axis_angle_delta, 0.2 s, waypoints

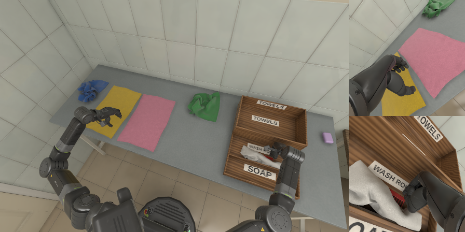R 624 -522 23, -14 0 -99, 99 -1 -14, 0, tips 21 44 80, 17 47 124, 6 43 75, -10 40 67, -23 38 59. L 485 417 153, 0 0 -100, -98 21 0, 59, tips 15 -10 125, 21 -84 125, 4 -84 125, -13 -85 122, -28 -87 109. Base. Camera 140 -170 1010, 48 24 -84, 35 -94 -7

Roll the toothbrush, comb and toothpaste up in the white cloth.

right position: -0.1 0.0 0.2; thumb: 0.0 0.0 0.1; index: 0.0 0.1 0.1; middle: 0.0 0.0 0.0; ring: 0.0 -0.1 0.0; little: 0.0 0.0 0.0
left position: 0.0 0.0 0.0; gripper: 6.0; thumb: 0.0 0.0 0.0; index: 0.0 0.0 0.0; middle: 0.0 0.0 0.0; ring: 0.0 0.0 0.0; little: 0.0 0.0 0.0
base: 0.0 0.0 0.0
